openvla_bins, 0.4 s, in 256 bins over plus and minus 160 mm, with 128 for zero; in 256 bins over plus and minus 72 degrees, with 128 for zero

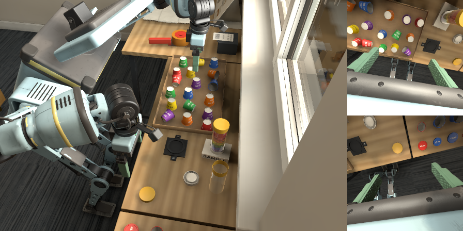R -117 112 836, 1 68 74, -19 72 -66, 110. L 90 -217 1125, 0 68 73, -17 72 -67, 110. Base. Camera 1002, 0 -68 -73

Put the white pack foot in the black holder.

124 146 119 132 138 131 255 128 128 128 128 128 128 255 128 128 128
